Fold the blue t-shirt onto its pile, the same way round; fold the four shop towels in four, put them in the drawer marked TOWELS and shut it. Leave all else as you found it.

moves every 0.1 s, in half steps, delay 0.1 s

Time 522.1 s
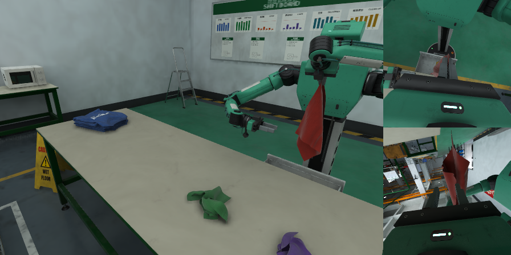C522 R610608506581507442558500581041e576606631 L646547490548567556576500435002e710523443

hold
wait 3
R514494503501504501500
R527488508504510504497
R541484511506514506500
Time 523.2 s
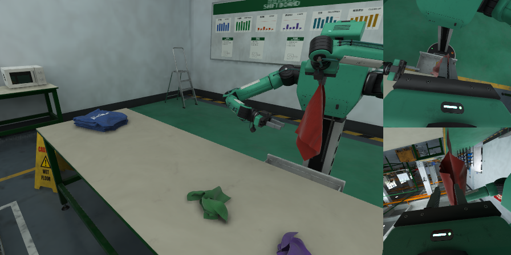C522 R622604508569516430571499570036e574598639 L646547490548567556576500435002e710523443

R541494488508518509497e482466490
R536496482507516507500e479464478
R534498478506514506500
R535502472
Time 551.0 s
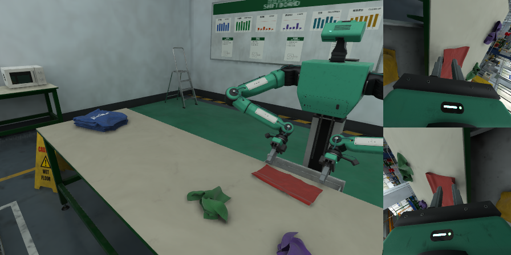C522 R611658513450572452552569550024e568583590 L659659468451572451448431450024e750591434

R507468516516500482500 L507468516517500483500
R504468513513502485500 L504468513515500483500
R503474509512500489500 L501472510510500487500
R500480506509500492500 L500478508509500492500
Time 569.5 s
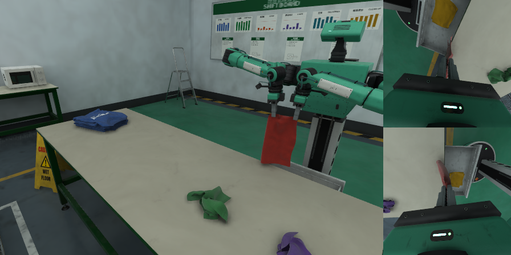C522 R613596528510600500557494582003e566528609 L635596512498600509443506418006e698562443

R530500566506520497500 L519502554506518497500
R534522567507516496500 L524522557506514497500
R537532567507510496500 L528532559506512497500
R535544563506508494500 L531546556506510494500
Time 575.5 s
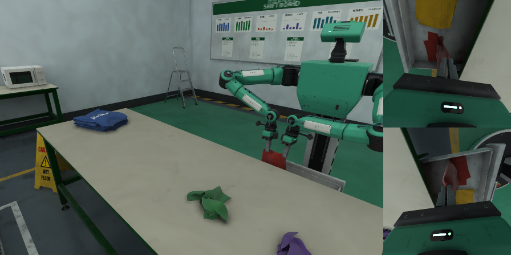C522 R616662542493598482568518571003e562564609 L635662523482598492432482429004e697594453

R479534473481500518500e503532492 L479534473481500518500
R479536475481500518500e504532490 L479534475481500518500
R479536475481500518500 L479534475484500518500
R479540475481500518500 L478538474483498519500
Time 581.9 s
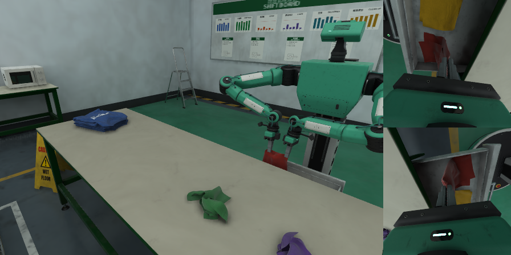C522 R621664545492598481568519571003e563575614 L640664527482598491432481429004e696596454

R474542470480500519500 L472542468480500519500
R474540470480500519500 L474540470480500519500
R472540471478500521500 L474540470480500519500
R472540471478500521500e510536493 L472540471480500519500e493512513
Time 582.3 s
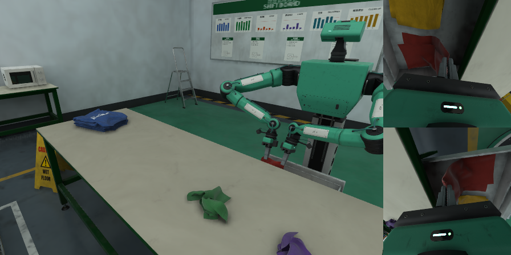C522 R614674538476591465563541565003e565583613 L633675519467591475436459435004e695599457

R474540473480500519500 L472540471481500521500e493514515
R477538473481500518500 L475538474483500519500
R481534477484500515500 L481534477484500515500
R485526481487500512500 L485524481487500512500
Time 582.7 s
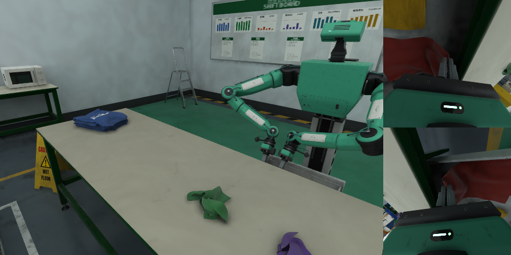C522 R609682533467583455558555560003e567591612 L628682514457583465442445440004e694602460

R489518488491500508500 L490516487493500510500
L497510494494500506500
R501500499
hold
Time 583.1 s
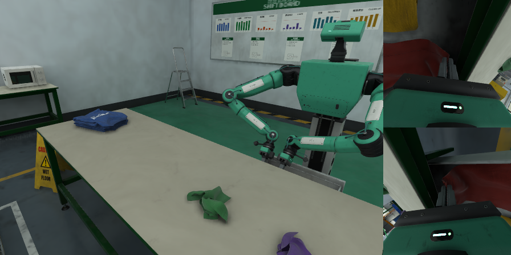C522 R608684531464580452556559558003e568593612 L626685513454580461444440443004e694604461

hold
R501498499500500503500
R506500503 L504498502
R510502510501500499500 L510502507503500500500
R517504517503500497500 L518506516503500497500
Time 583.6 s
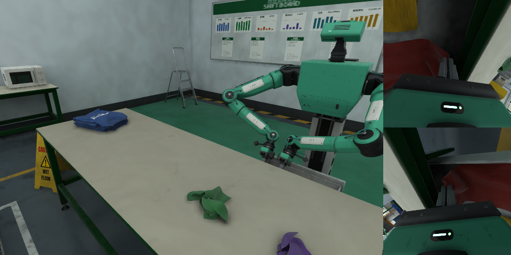C522 R608685532464580452556560558003e569594612 L627685513454580462444440443004e694605461

R525508523504500496500 L525508523504500496500
R529510528507500493500 L529508530507500493500e500508506
R530512532510500490500e499500499 L532510530510500490500e501508504
R532512530512500489500 L532512530512500489500e506510503
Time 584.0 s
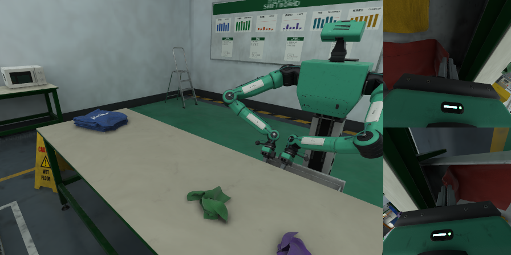C522 R614687538468584457559554561003e569595613 L632687519458584466441446439004e695607462

R532512530513500488500 L532514530513500488500e508512503
R530512529514500486500 L530514529513500488500e507510502
R530514529514500486500 L530514529514500486500e507510502
R530516529514500486500 L530516529516500485500e508510500
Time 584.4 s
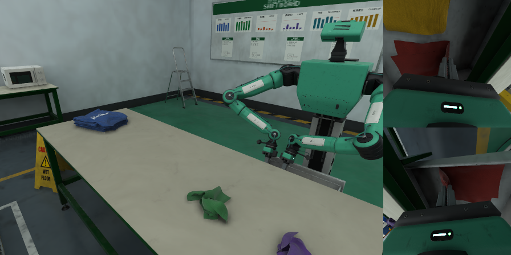C522 R620690544477591465563541565003e569595612 L639690525466591475437458435004e697609463

R530516529516500485500 L528518529516500485500
R529518528516500485500 L528518526516500485500
R528520526516500485500 L528518526516500485500
R528520526514500486500 L528520526514500486500
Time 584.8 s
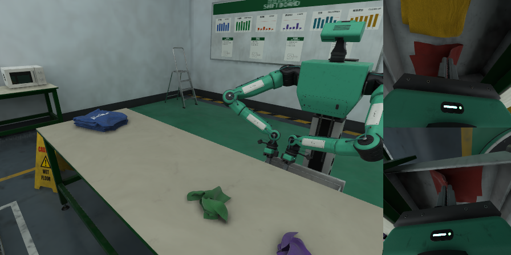C522 R626694550487596476567526569003e569595611 L644695531477596486433474431004e699612463

R524518525512500489500 L525518523512500489500
R519516520510500490500 L521516519510500493500
R517512515507500493500 L517512515509500495500
R511506509504500496500 L511508509504500496500
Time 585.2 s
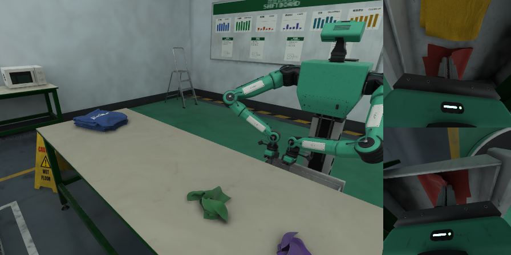C522 R630698554494598483569517571003e569596611 L649698536483598493432483429004e701615464

hold
R501500501
hold
hold
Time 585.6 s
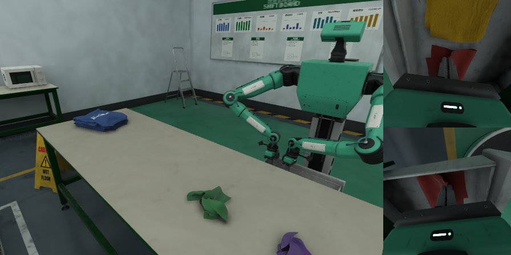C522 R630699555495599484569515571003e570596611 L649699536484599493432484429004e701615464

L501498501
R503500500 L503500503501500499500
R504502502503500500500 L506504503503500497500
R507506504504500496500 L507506504504500496500
R508508506506500494500 L508510506504500496500
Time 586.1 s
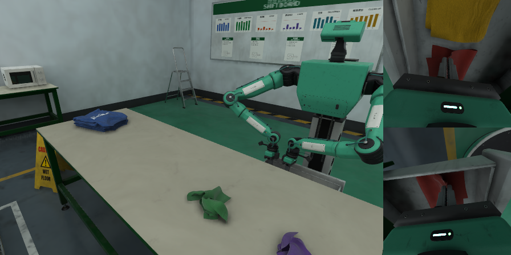C522 R631700555496599485569514571003e570597610 L649700537486599495431487429004e701615465

R508510509506500494500 L508510509506500494500
R511510509506500494500 L510510510507500496500e501500501
R510508507504500496500 L508508506506500497500
R507506504503500497500 L507506504503500497500
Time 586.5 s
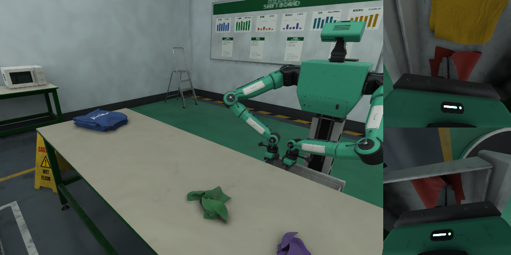C522 R632702557499599489569508572003e570597609 L651702538489599499431492428004e701616465

R504504504503500497500 L506504503503500497500
hold
hold
hold
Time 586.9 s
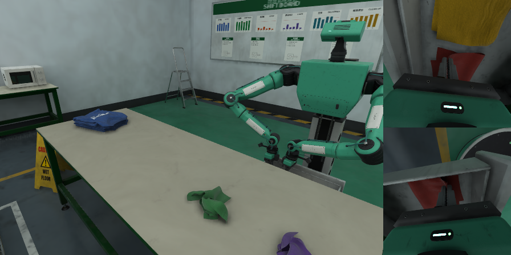C522 R632703557501600490569507572003e570597609 L651703538490600500431493428004e701616465

R503498500500500500510 L504498502500500500510
R504498502500500500513 L504498502500500500512
L504500502
R506498503 L506500503
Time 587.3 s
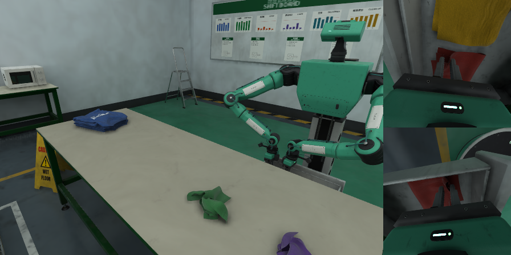C522 R633703557501600490569507572016e570597609 L652703539490600500431493428016e702616465

R511498509 L513498510501500499500
R519494517503500500505 L518494516503500497505
R521488522506500497500 L519488520503500497500
R521482519506500494500e501506521 L519480520504500496500
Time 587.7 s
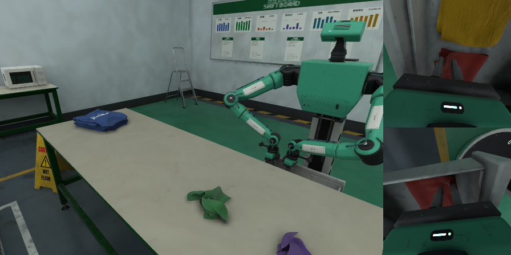C522 R635702560501600491569505572021e570598610 L654702541492600501431495428021e702617466

R515470513504500496500e498500527 L515468513504500496500
R510458510504500496504e493484515 L510458507503500497504
R506450503e489472505 L506452503503500497500
R503452500501500499500 L506454500
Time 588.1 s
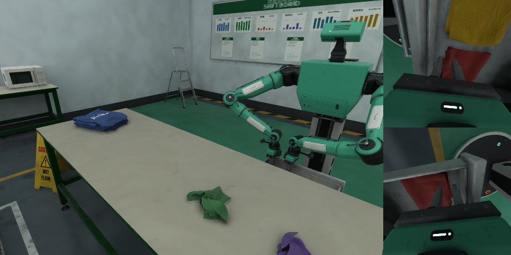C522 R638694562505600495569501572025e569596614 L656694544495600504431499428025e702615464

R500454500 L503454497
R499456499 L502456496
R497458497 L502456493
R493458496500500500503 L502458490500500500503
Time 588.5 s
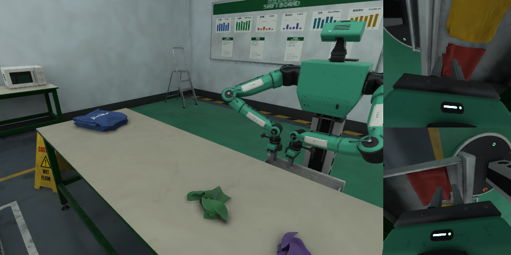C522 R637685562505600495569500572025e567591616 L656686543495600505431500428025e701611461

R492458494 L502458484e496472479
R490458493 L499458482
R487458490e489466500 L499458479
R485458490 L499460479
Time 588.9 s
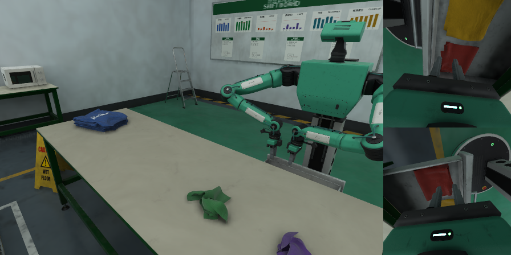C522 R634675561505600495569500572028e565584617 L656676539495600505431500428028e700605457

R485462490 L499464479
R487466490500500500503 L498468477500502500503
R489474491 L496472482
R490482493 L499480487
